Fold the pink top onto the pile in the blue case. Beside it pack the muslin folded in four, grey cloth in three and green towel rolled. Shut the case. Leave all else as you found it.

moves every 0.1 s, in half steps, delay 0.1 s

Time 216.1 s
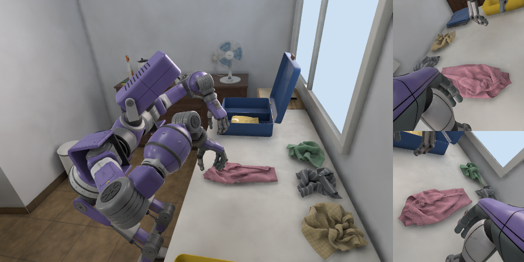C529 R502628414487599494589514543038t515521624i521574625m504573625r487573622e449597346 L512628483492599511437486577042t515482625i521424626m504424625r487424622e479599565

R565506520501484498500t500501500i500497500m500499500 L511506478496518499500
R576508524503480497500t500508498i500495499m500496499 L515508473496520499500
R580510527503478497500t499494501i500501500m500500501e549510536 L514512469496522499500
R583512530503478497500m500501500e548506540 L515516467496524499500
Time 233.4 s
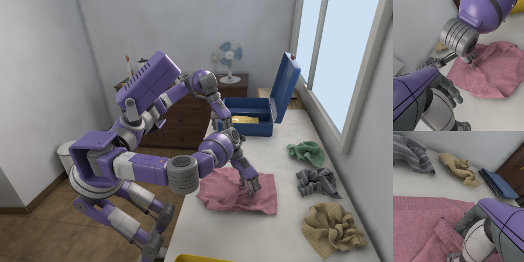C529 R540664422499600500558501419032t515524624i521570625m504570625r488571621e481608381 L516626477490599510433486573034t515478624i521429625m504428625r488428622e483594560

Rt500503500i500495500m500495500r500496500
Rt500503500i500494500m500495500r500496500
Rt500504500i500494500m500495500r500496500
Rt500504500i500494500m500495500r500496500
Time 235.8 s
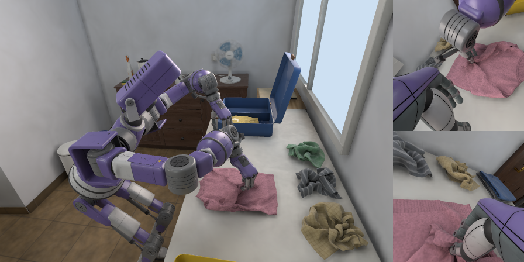C529 R538657419500600500561500420000t515537625i522549625m504548626r488547622e479605378 L516626477490599510433486573034t515478624i521429625m504428625r488428622e483594560

R487440469500486500500e473462458
R487448467499480502500
R488452465500476500500
R488458465500474500500
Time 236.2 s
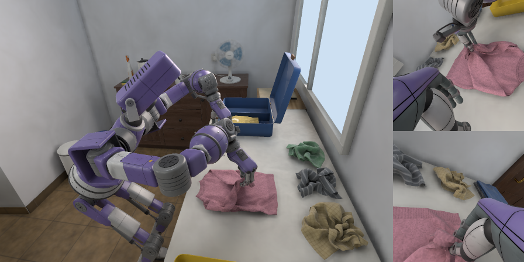C529 R536647414500600500569500428000t515537625i522549625m504548626r488547622e475600371 L516626477490599510433486573034t515478624i521429625m504428625r488428622e483594560

R489460463500474500500
R488464465500476500500
R489468463500476500500
R489476461499476502500
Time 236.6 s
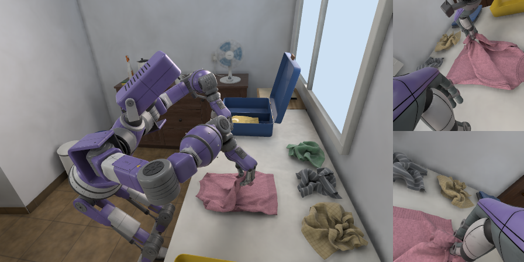C529 R533638405500600500582499443000t515537625i522549625m504548626r488547622e465597359 L516626477490599510433486573034t515478624i521429625m504428625r488428622e483594560

R492484466500478500500
R495488475500484500500
R498494487500492500500
R499498496 L500500500
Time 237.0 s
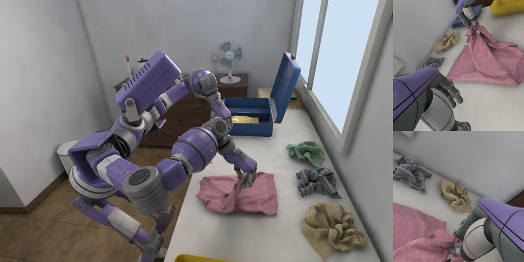C529 R532635399500600500589500453000t515537625i522549625m504548626r488547622e460597354 L516626477490599510433486573034t515478624i521429625m504428625r488428622e483594560

hold
hold
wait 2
L520504489498506499500t500498500i500501500m500501500r500502500
L539508476497514497500t500496500
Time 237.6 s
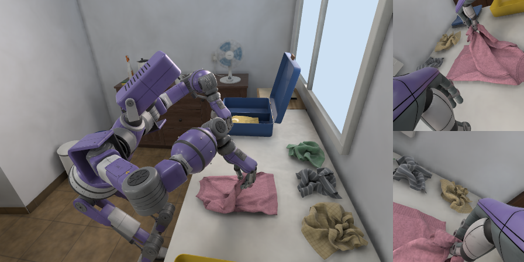C529 R532635399500600500588500453000t515537625i522549625m504548626r488547622e460597354 L516626477491599510433486573034t515478624i521429625m504428625r488428622e483594559

L556514467497520497500t500488498i500506499m500503499
L563518461497524497500t500498500i500501500m500501500
L566524458495526496500t500503500m500501500
L564528457493528496500
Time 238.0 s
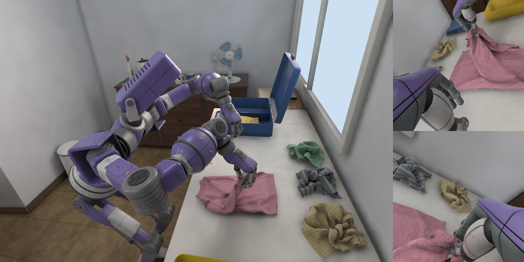C529 R532636399500600500588500453000t515537625i522549625m504548626r488547622e460597354 L529629469494599509447490584027t515473624i521431625m504430625r488430622e491597551

L560532456493528496500e532516458
Re498496499 L556536455495528496500
L554538454495528496500
L552540453495526496500
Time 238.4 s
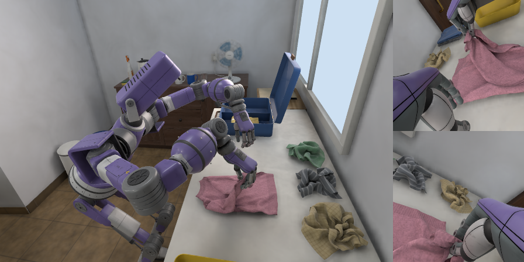C529 R532635399500600499588499453000t515537625i522549625m504548626r488547622e460596354 L542637459497600505465494594030t515476624i521431625m504431625r488430622e498601541

L550544455495524496500
L546548454495524496500
L540554454494522498500
L535556454494518498500
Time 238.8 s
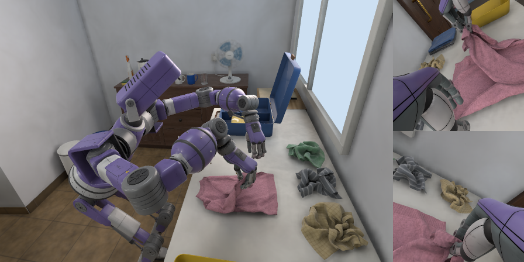C529 R532636399500600500588500453000t515537625i522549625m504548626r488547622e460596354 L551647449499600502482498598030t515476624i521431625m504431625r488430622e504608529

L526550462496516499500
L519538472499512497500e507516464
L509522484499506497500
hold
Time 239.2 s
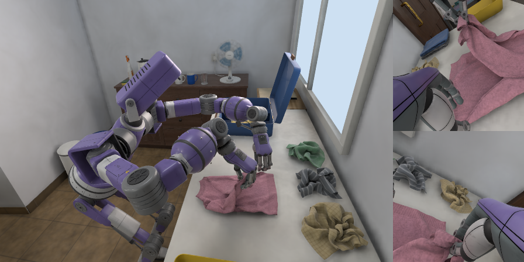C529 R532635399500600500588500453000t515537625i522549625m504548626r488547622e460596354 L556655443500600500491500600030t515476624i521430625m504431625r488430622e506612521

hold
hold
hold
R501490509500494500500
R503480518500488500500
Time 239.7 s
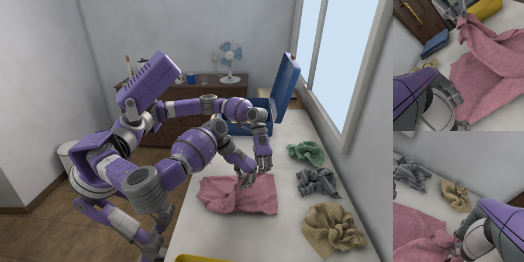C529 R532635399500600500589500454000t515537625i522549625m504548626r488547622e460596354 L556655443500600500490500600030t515476624i521430625m504431625r488430622e506612521

R502472526500484500500
R501470530500484500500
R501470532502482501500
R501472532502480501500
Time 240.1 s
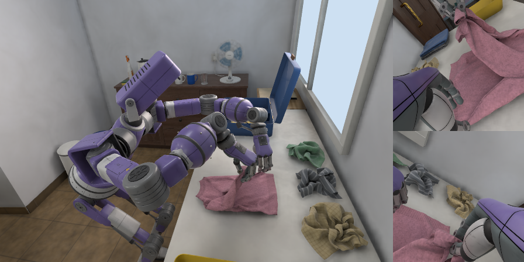C529 R532630405500600500593500464000t515537625i522549625m504548626r488547622e461594356 L556655443500600500490500600030t515476624i521430625m504431625r488430622e506612521

R501474530500480500500
R501474530500482500500
R501476530500482500500
R500478527500482500500
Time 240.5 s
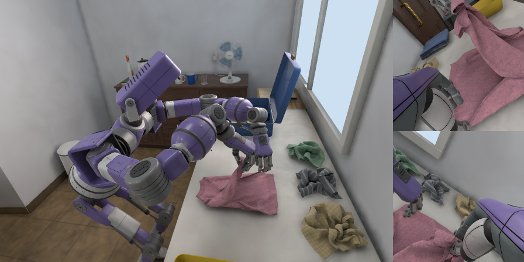C529 R532624411500600500597500477000t515537625i522549625m504548626r488547622e463592358 L556655443500600500490500600030t515476624i521430625m504431625r488430622e506612521

R499484523500484500500
R499488516500488500500e501490504
R500494508
hold
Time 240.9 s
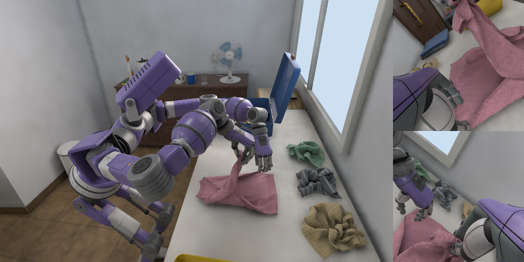C529 R532621416500600500599500487000t515537625i522549625m504548626r488547622e463590359 L556655443500600500490500600030t515476624i521430625m504431625r488430622e506612521

R500502500
hold
hold
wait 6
R489500495 L494488513502496501500
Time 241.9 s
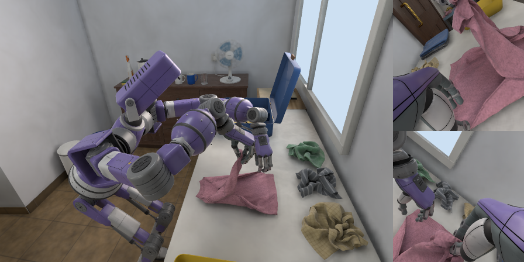C529 R532621416500600500599500487000t515537625i522549625m504548626r488547622e463590359 L556655443500600500490500600030t515476624i521430625m504431625r488430622e506612521

R477500487 L486474525502492501500
R467500479 L477462535504488501500
R463500476 L471458539504486501500
R464502474 L468456542504486501500
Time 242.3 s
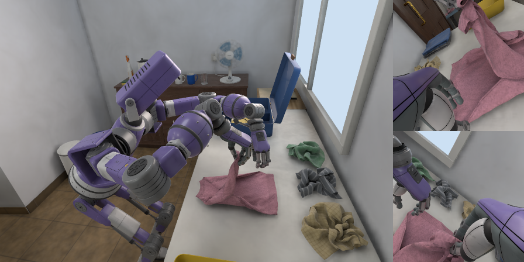C529 R528621413500600500599500487000t515537625i522549625m504548626r488547622e461591356 L553651447500600501486499599030t515476624i521430625m504431625r488430622e505609526

R466504475 L467458546504486501500
R472504475 L465462544506484502500
R477506472 L463462545505482504500
R482508471 L462466542505480504500e472472548
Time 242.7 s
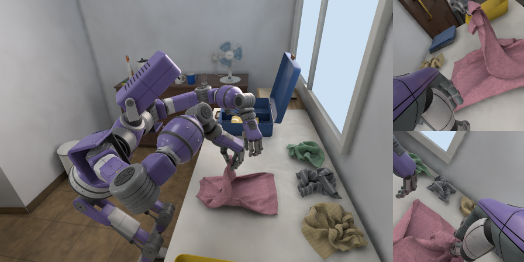C529 R521622407500600500599500487000t515537625i522549625m504548626r488547622e453593349 L545641458499600505473495596030t515476624i521430625m504431625r488430622e499603540

R483512474 L461466544505478504500
R483516474 L459466546505476504500
R484518472 L459470544503478503500
R486522472 L457470545504478501500
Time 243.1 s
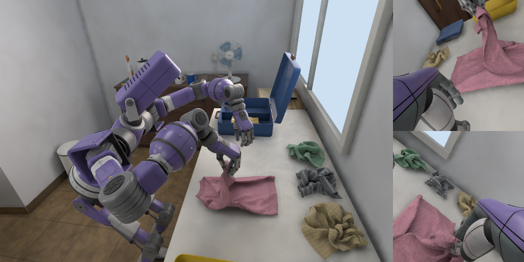C529 R517625402500600500599500487000t515537625i522549625m504548626r488547622e448596345 L536634467496600508458491590030t515476624i521430625m504431625r488430622e493599550

R487524475 L455472543505478504500
R489526476e472510483 L455474543505476504500
R491528474 L458476541505478504500
R492524479 L461480536503482503500e470488528
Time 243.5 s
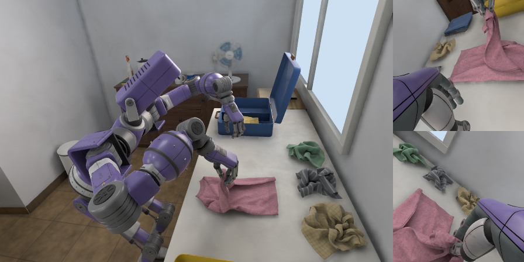C529 R514630396500600500599500487000t515537625i522549625m504548626r488547622e442598342 L527628476493599510444488582030t515476624i521430625m504431625r488430622e486597558

R495518484 L471486526503486503500
R499510491 L483494516
L494498505
L500500500500500500500
